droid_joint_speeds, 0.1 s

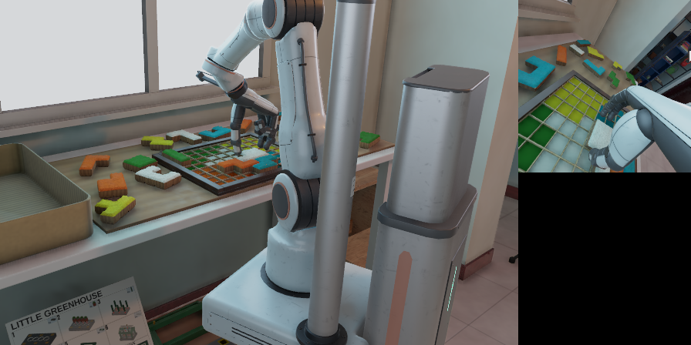R joints 34 12 107 -62 67 78, 445 -406 61, 0 0 -100, -30 -95 0, 77, tips 21 17 177, 34 115 178, 9 117 178, -14 58 91, -30 56 82. Torso joints 360. Base. Camera -340 865 570, 47 -80 -37, -85 -52 4

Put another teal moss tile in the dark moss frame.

[0.01, 0.11, -0.35, 0.05, 0.09, -0.35, 0.37, 0.000, -0.060, 0.000, 0.000, 0.060, 0.000, 0.000, 0.054, 0.000, 0.000, 0.003, 0.013, -0.004, 0.010, 0.000, 0.000, 0.000, 0.000, 0.00]
